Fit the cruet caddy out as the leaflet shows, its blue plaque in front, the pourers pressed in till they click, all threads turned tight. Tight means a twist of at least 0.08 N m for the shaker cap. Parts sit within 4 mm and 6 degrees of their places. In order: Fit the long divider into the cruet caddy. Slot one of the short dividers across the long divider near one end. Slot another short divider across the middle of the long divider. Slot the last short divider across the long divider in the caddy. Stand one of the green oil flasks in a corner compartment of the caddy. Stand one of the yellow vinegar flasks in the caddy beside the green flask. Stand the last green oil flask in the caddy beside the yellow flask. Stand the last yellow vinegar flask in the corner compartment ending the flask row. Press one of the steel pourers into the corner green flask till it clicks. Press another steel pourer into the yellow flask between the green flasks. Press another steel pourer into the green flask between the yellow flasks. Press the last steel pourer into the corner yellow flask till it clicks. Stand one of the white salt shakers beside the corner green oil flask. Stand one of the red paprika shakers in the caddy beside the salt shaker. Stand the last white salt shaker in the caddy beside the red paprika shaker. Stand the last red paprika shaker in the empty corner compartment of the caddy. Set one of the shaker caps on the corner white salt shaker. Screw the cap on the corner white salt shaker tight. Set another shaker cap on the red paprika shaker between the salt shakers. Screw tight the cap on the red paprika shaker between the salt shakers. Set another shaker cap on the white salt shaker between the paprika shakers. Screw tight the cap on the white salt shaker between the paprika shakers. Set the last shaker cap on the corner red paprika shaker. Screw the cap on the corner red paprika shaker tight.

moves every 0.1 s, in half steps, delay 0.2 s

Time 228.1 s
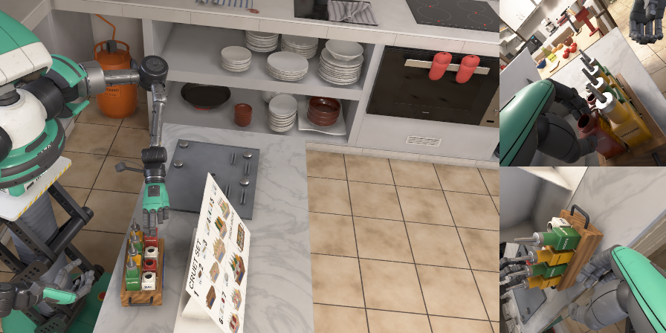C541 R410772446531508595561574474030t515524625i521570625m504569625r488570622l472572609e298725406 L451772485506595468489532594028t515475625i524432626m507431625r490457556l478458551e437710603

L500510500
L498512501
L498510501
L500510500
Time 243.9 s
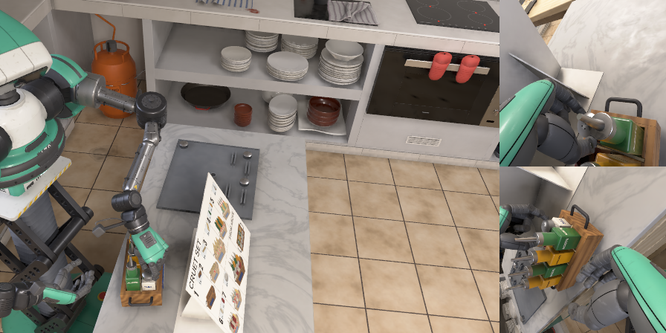C541 R410772446531508595561574474030t515524625i521570625m504569625r488570622l472572609e298725406 L454778451500600499429500570017t514475624i515431625m506455563r490457556l478458550e443713552

Lt501492499i501507499
Lt500499500i500501500
L498498500t500501500i500499500
L500496502t500501500i500499500
L500490500t500502500i500498500
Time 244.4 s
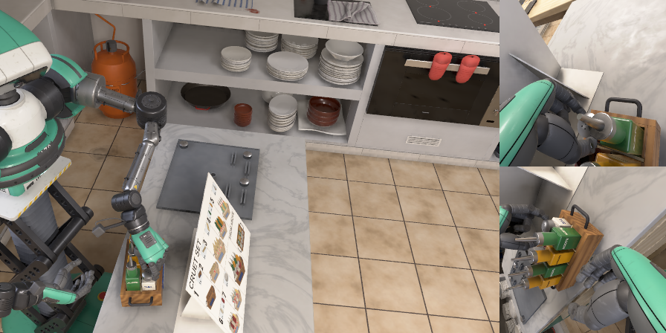C541 R410772446531508595561574474030t515524625i521570625m504569625r488570622l472572609e298725406 L454778451500600499429500570018t514476624i515430625m506455563r490457556l478458550e443713552

L500474498502500499500t500502500
L499470496502496499500t501494499i500504499m500501511r500503510l501503509
L499478496500486498500t502487497i502511498m500501508r500502507l501502507
L499494498500482500500t501499500i500500501m500501509r500501508l501502507
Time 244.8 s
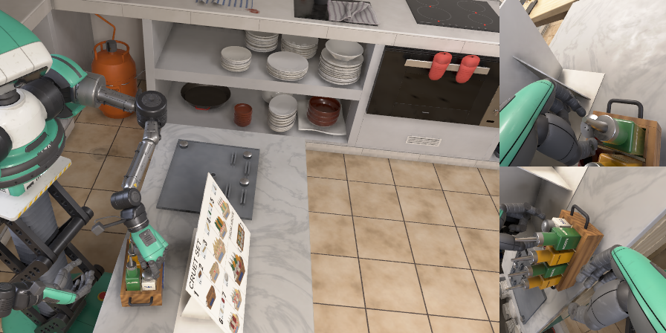C541 R410772446531508595561574474030t515524625i521570625m504569625r488570622l472572609e298725406 L454775450500600500429500570021t514478624i515428625m507455563r490457556l478458551e444712552

L500500500500488500500t500503501i500497501l500500503
Lt500498500i500502500m500500501r500500501l500500501
Lt500501501i500501500m500500501r500500501l500500501
Lt500499500
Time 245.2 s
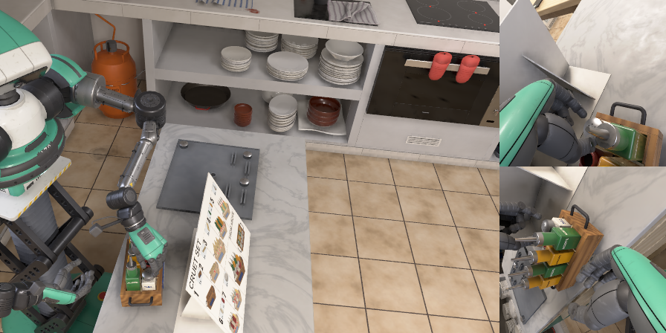C541 R410772446531508595561574474030t515524625i521570625m504569625r488570622l472572609e298725406 L454774450500600500423500563015t515474624i516431625m507457574r490459566l479461559e443711550

Lt500495499i500505499m499500500r500500499l500500499
Lt500501500i499500500m500499500r499500500l501500500
Lt500495499i500505499m500500499r500500499l500500499
L500498500t499502501i499498501m500500501r500500501l500500501
Lt500498500i500502500
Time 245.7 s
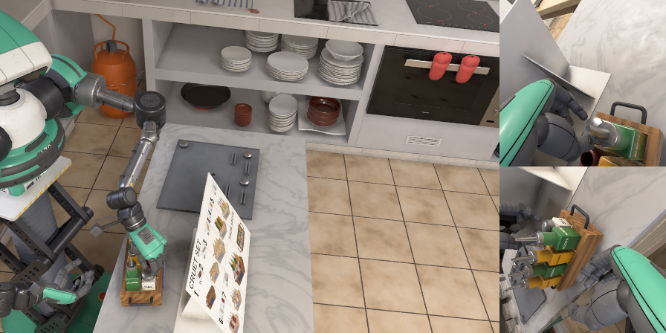C541 R410772446531508595561574474030t515524625i521570625m504569625r488570622l472572609e298725406 L454774450500600500423500563010t515471624i515435625m506457574r490460565l479461559e443711550

L500504500t501493498i501507498m500500498r500500498l500500498
L498516500t500502500i500500501m500499500r500501500l501500500
L498522500500520500500i500497501m500500501r500500501
L500516502502564500500i499496501l500500501e508494535
L501516506501596502500t500505502m500500501e511482542
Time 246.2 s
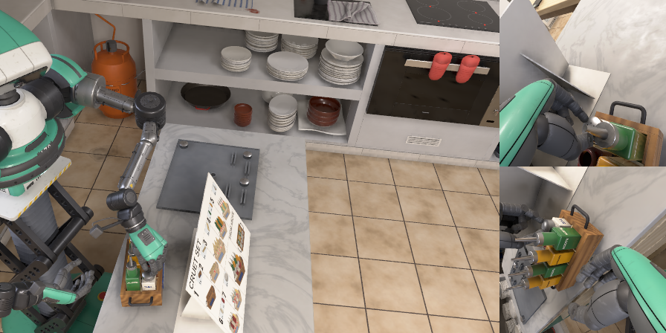C541 R410772446531508595561574474030t515524625i521570625m504569625r488570622l472572609e298725406 L454775450501600500423501564005t515467623i516437625m506456573r490460565l479461559e443712550

L505510505500598502500t500504502
L503508505500588502500
L501508502500584502500
L501508502500584502500t499499500
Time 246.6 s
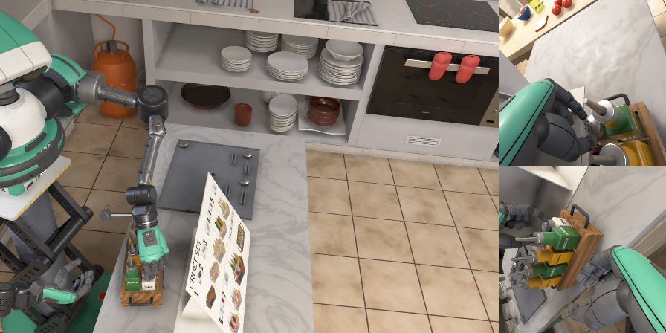C541 R410772446531508595561574474030t515524625i521570625m504569625r488570622l472572609e298725406 L454776450501600500471500596013t515473625i515434625m506456575r490460566l479461559e445709556

L501508504500584502500
L499508504500568502500t499498499
L499508504500538502500i501502500
Lt500498499
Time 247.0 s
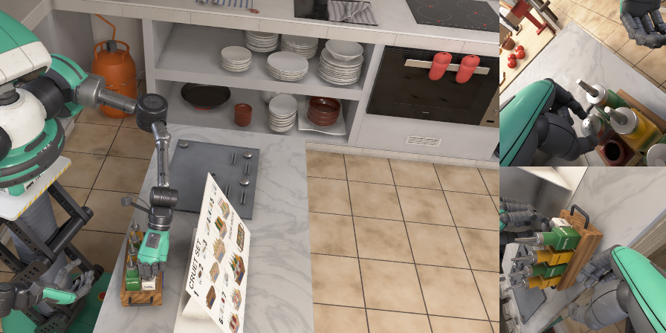C541 R410772446531508595561574474030t515524625i521570625m504569625r488570622l472572609e298725406 L454776450501600499526500596014t515474625i515433625m506456575r490460566l479461559e443716554

Li501503500
Lt501498500
L500506502t501500500i500501500
L500496500
